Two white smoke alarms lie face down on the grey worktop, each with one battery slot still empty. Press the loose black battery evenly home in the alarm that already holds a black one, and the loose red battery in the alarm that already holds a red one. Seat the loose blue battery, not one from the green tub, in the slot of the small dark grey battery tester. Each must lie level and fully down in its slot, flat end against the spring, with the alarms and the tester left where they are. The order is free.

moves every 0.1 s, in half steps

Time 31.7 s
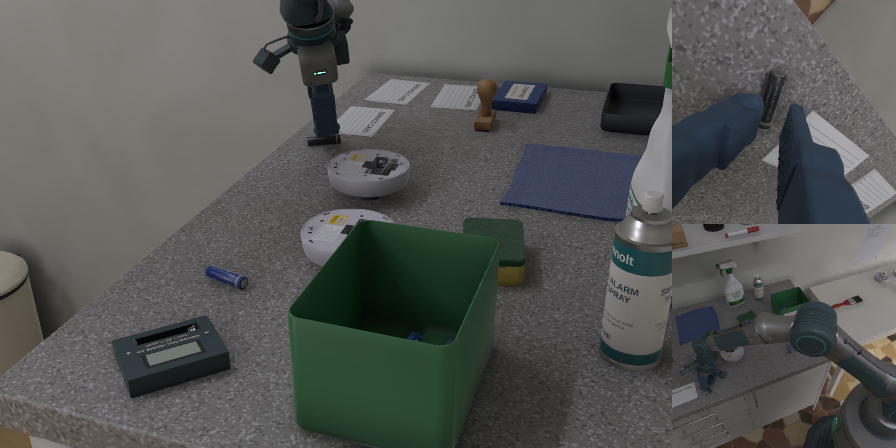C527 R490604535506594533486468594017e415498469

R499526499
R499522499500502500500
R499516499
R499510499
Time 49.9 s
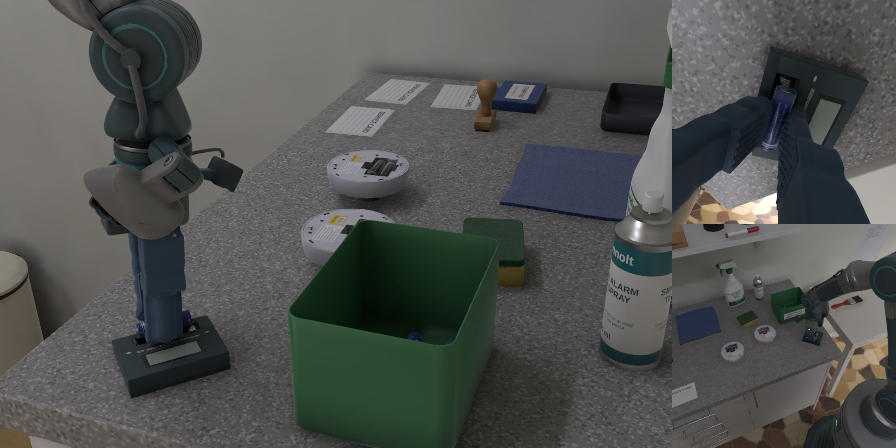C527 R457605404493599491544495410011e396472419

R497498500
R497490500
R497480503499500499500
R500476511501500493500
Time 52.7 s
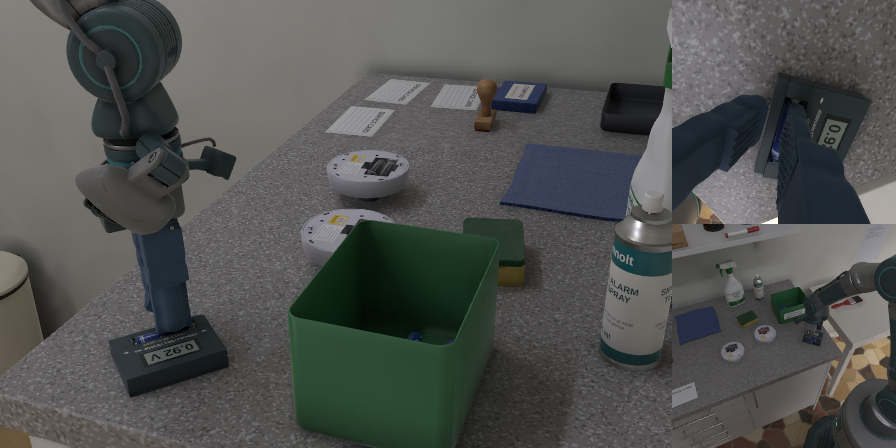C527 R458605409502600495543495410014e393471420

R496484501
R496464501
R496452501
R497446500499500499540
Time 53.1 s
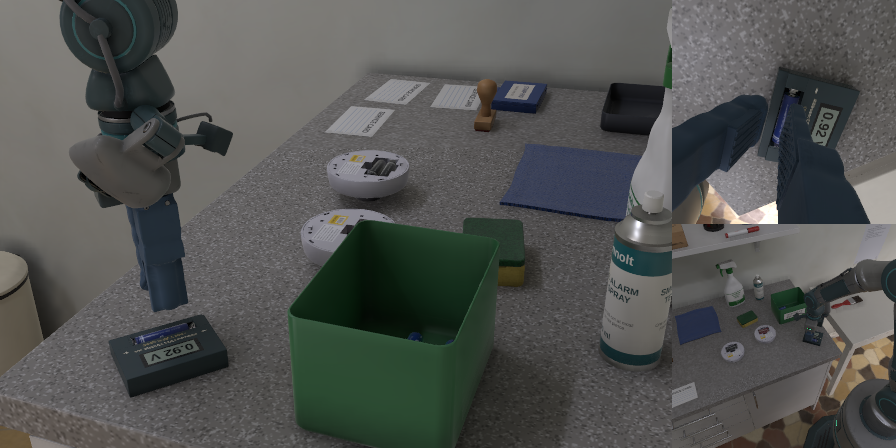C527 R458599409502600495543495410014e389468421

R499432501500496497540
R500414503499492493540
R501404501497484486540
R506406500496474479540
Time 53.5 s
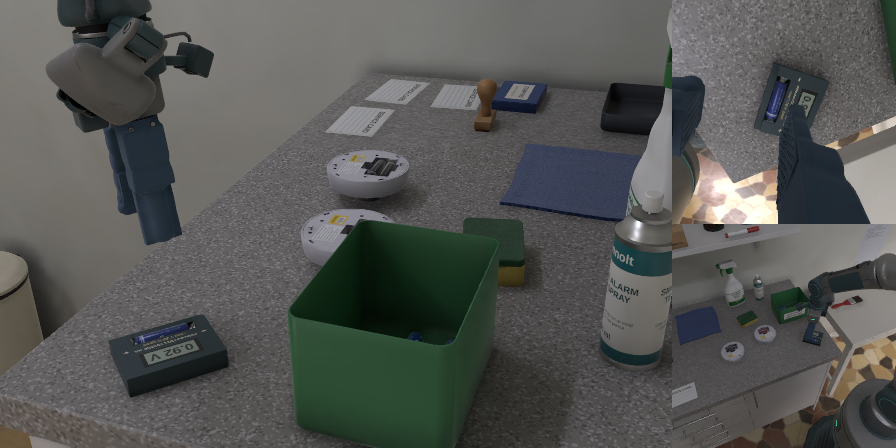C527 R458582409509599495549491413057e375464423

R509428497493464476533
R510452499490458476500
R511476500489460477500
R510494499489466480500
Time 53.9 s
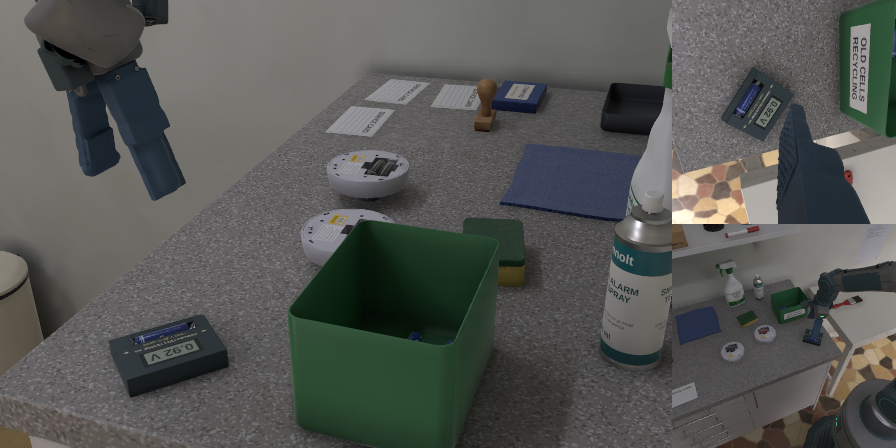C527 R461571409530595494570474434090e362461424

R507504499492474486500
R503506500493484490500
R500502500496492493500
hold
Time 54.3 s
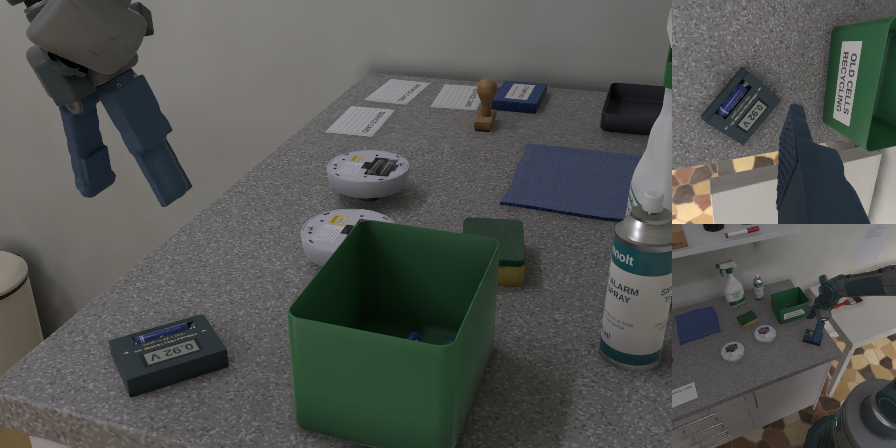C527 R463572408537593494575466443090e360461425

hold
hold
hold
hold
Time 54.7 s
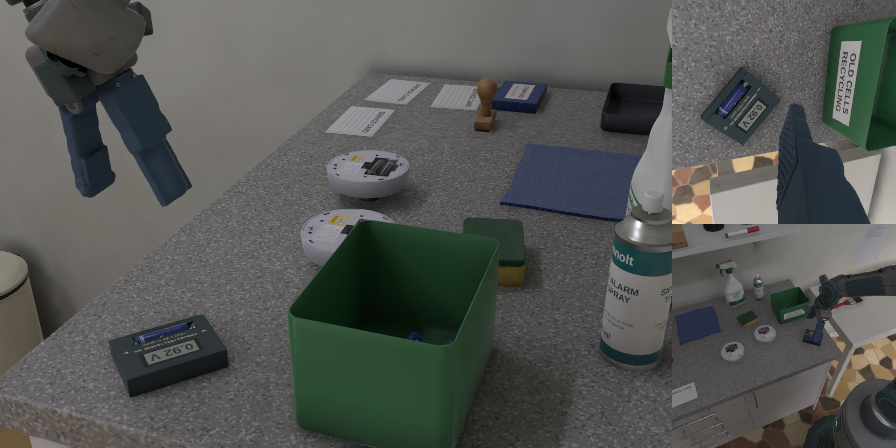C527 R463572408537593494575466443090e360461425

hold
hold
hold
